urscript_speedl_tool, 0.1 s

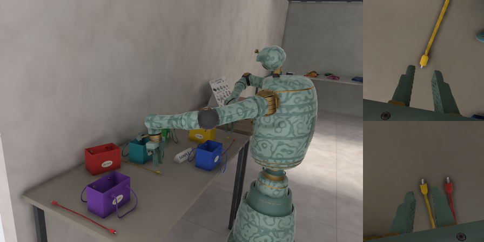R 363 628 1752, 7 99 14, 91 -1 -40, 26. L -77 629 1225, 14 99 -7, 43 0 90, 26. Base. Camera 688, 2 31 95, 100 -6 0

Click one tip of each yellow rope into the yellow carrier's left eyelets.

speedl(in_tool([-0.041, -0.005, 0.115, 0.01, -0.02, 0.07]), a=5) # right
rq_move(196) # right
speedl(in_tool([0.034, -0.001, 0.110, -0.04, -0.02, -0.21]), a=5) # left
rq_move(194) # left
set_base([0.000, 0.000, 0.00])
